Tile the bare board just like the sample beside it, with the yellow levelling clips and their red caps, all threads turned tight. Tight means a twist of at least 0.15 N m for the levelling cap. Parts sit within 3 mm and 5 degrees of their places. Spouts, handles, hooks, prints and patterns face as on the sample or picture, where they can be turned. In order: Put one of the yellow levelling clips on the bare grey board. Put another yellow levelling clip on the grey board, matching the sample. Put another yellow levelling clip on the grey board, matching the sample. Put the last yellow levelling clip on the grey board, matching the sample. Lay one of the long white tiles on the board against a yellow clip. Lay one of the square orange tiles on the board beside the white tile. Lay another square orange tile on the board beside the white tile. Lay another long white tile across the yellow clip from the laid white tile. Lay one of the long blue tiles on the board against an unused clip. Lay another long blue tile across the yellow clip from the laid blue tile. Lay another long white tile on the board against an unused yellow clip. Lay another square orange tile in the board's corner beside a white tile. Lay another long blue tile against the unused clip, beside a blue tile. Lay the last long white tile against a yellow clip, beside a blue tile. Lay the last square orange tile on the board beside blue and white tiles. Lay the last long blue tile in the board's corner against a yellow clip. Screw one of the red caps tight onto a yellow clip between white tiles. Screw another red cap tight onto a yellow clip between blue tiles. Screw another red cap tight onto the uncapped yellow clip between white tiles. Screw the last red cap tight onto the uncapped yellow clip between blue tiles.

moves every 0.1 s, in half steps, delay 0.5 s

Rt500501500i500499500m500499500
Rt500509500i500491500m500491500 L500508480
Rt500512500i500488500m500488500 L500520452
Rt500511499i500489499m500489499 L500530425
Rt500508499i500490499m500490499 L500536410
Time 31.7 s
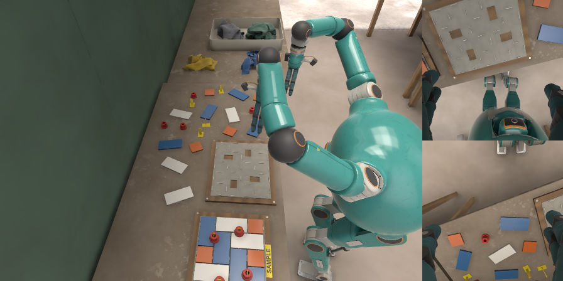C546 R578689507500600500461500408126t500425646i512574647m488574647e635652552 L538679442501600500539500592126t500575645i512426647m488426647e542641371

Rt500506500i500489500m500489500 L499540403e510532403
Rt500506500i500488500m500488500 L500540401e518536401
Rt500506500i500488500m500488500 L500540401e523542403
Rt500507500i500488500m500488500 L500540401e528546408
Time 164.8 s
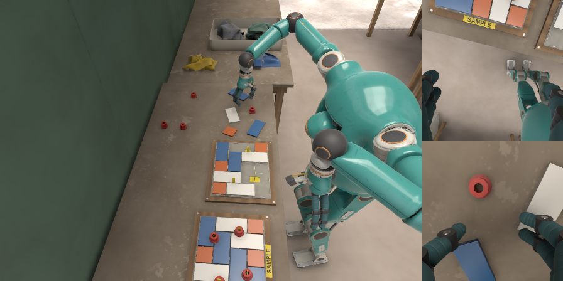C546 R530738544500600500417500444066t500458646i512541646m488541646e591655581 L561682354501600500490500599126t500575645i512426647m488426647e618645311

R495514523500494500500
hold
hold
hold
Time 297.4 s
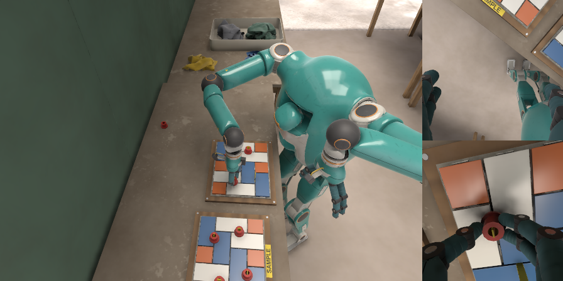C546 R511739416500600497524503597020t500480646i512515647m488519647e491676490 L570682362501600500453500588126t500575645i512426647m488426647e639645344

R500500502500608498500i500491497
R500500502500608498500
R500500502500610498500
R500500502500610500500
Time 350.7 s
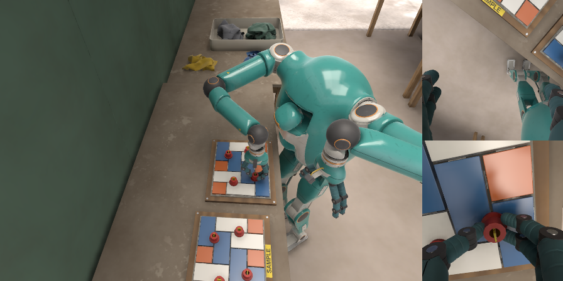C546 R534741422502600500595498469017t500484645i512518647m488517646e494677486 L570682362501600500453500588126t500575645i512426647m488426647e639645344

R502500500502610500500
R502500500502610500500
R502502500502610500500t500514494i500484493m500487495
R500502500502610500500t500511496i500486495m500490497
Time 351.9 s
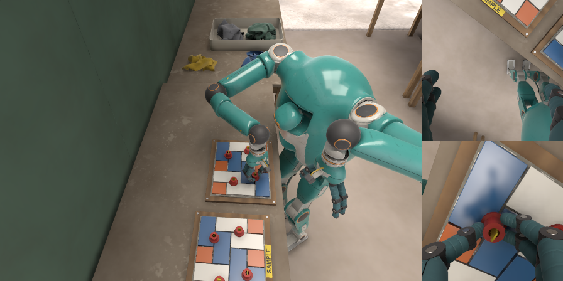C546 R534741421502600499408501461018t500483645i512518647m488517646e495686487 L570682361501600500453500588126t500575645i512426647m488426647e639645344

R500500500500542498500
R500502500500542500500
R500502500500540500500
R500502500500540498500
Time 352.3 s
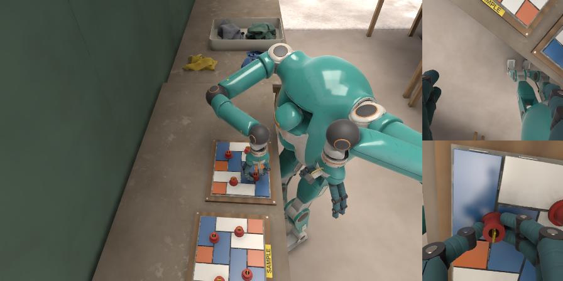C546 R534741421501600499400501494017t500483645i512518647m488517646e496688486 L570682362501600500453500588126t500575645i512426647m488426647e639645344

R500502500500542498500e500504500
R502502500500540500500
R502502500500526500500
R500500500500494500500 L500500500
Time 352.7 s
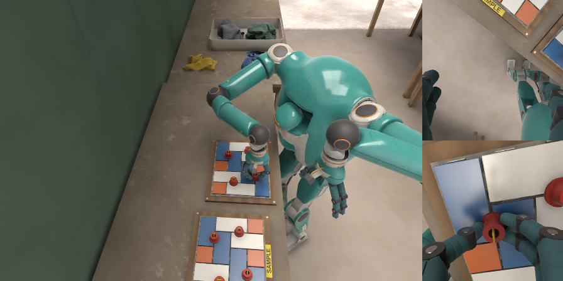C546 R534741421501600499403501525017t500483645i512518647m488517646e496690486 L570682362501600500453500588126t500575645i512426647m488426647e639645344

hold
hold
hold
hold
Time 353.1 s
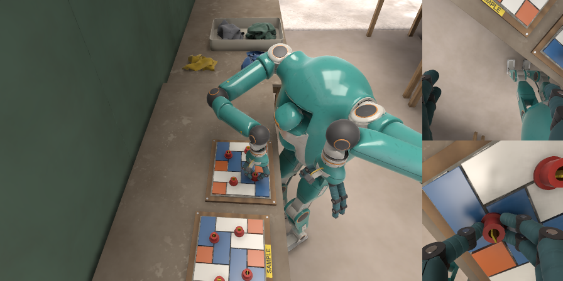C546 R534741421501600499414501551017t500483645i512517647m488517646e496691486 L570682361501600500453500588126t500575645i512426647m488426647e639645344

R500500500500506498500t500515494i500485494m500489496
R500500500500512498500t500512496i500487496m500490497
R500500500500514500500t500513495i500487495
R500500500500512500500t500515494i500485495m500488496
R500500500500508500500t500518493i500484494m500486495
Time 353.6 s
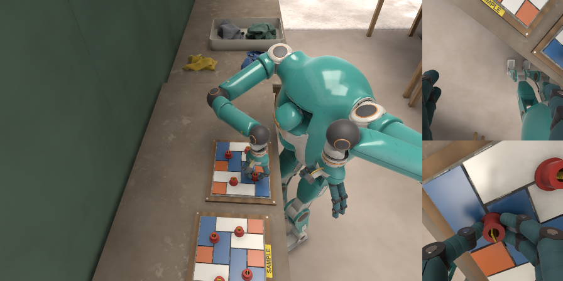C546 R534741421500600499412501547017t500483645i512518647m488516646e496691486 L570682362501600500453500588126t500575645i512426647m488426647e639645344

Rt500518492i500484493
Rm500485494
hold
Rt500514494i500488495m500489496
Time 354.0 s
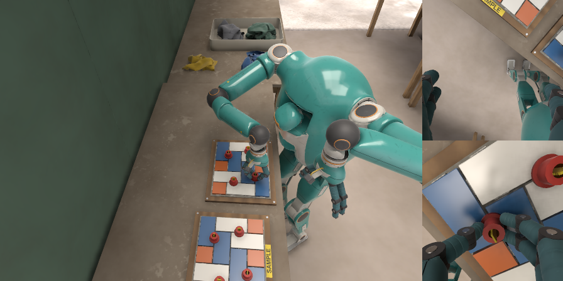C546 R534741421501600499416501554018t500482645i512517647m488517646e496691486 L570682361501600500453500588126t500575645i512426647m488426647e639645344

R500502500t500505499i500496499m500496499
Rt500499500i500501500m500501500
Rt500498500i500502500m500502500
Rt500497500i500504500m500503500
R500498500t500496500i500505500m500504500
R500492500t500488500i500512500m500514501
R500478500t500481500i500519499m500522500
R500464500t500480500i500520499m500521500
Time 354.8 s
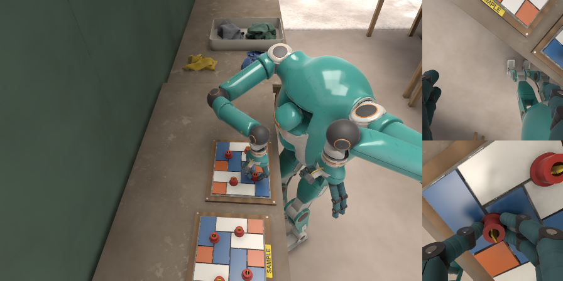C546 R534741421500600499417501555020t500481646i512518647m488518646e497691486 L570682362501600500453500588126t500575645i512426647m488426647e639645344

R500446500m500513500
R500432500e490446491
R500422498e486418493
R500420498i500501500e488406497
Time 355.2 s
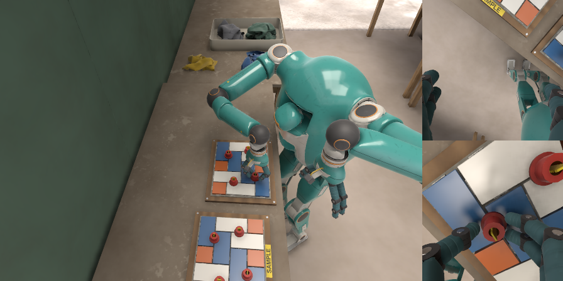C546 R534740421501600499417501556037t500473646i512526647m488526647e496691486 L570682362501600500453500588126t500575645i512426647m488426647e639645344

R500426500e494416500
R500434500500502498500e498426502
R500448500e500446502
R498464500
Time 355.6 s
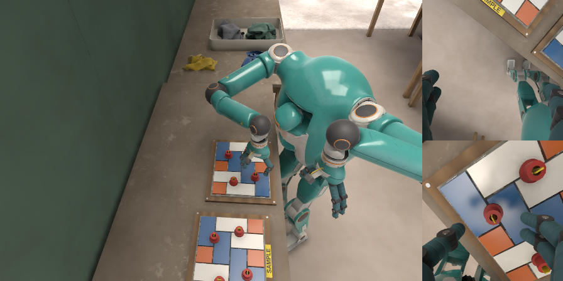C546 R534727421501600499417501556069t500456646i512543646m488543647e495684485 L570682362501600500453500588126t500575645i512426647m488426647e639645344

R500482500
hold
R500500500
hold
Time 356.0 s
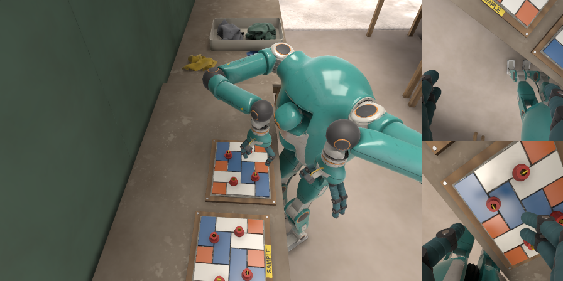C546 R534712421501600499417501556070t500456646i512543646m488543647e494666484 L570682362501600500453500588126t500575645i512426647m488426647e639645344

hold
hold
hold
hold
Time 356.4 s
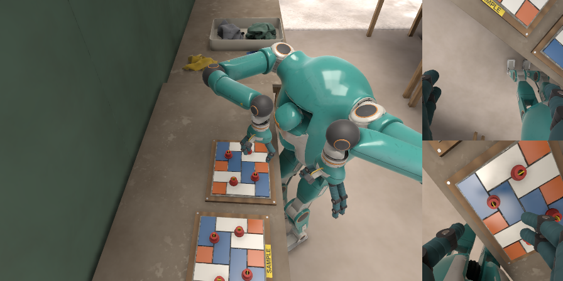C546 R534708421501600499417502556070t500456646i512543646m488543647e494662484 L570682362501600500453500588126t500575645i512426647m488426647e639645344

hold
hold
hold
hold
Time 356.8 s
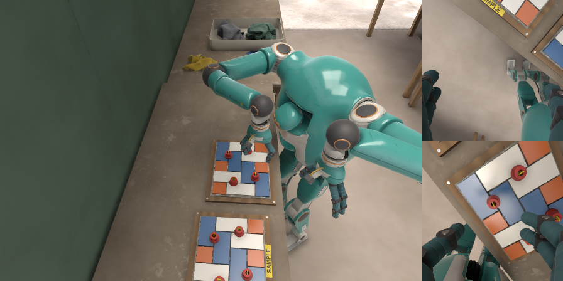C546 R534708421501600499417502556070t500456646i512543646m488543647e494662484 L570682362501600500453500588126t500575645i512426647m488426647e639645344

hold
hold
hold
hold
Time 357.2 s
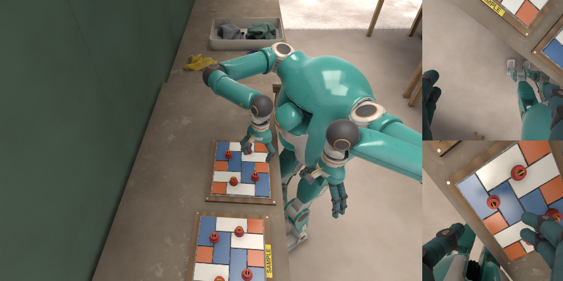C546 R534708421501600499417502556070t500456646i512543646m488543647e494662484 L570682362501600500453500588126t500575645i512426647m488426647e639645344

done
